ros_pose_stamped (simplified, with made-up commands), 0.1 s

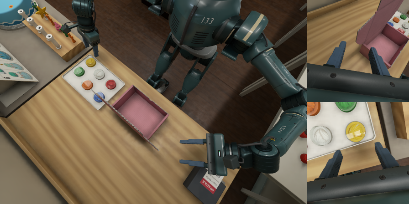R 414 -374 85, 26 -5 -97, -18 -98 0, 70. L 569 258 223, 48 -73 -49, -85 -52 -5, 50. Base. Camera 626 155 698, -27 -16 -95, -59 81 3
right_pose: {position: {x: 0.4136, y: -0.3739, z: 0.0847}, orientation: {x: 0.987, y: -0.088, z: 0.131, w: 0.012}}
right_gripper: {position: 0.0700}
left_pose: {position: {x: 0.5692, y: 0.2579, z: 0.2230}, orientation: {x: 0.746, y: -0.431, z: 0.452, w: 0.229}}
left_gripper: {position: 0.0497}
base: {forward: 0.0000, left: 0.0000, turn_left: 0.000}

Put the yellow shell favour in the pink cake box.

right_pose: {position: {x: 0.4136, y: -0.3741, z: 0.0845}, orientation: {x: 0.988, y: -0.088, z: 0.130, w: 0.012}}
left_pose: {position: {x: 0.5733, y: 0.2688, z: 0.2238}, orientation: {x: 0.762, y: -0.394, z: 0.459, w: 0.233}}
base: {forward: 0.0002, left: 0.0000, turn_left: 0.000}
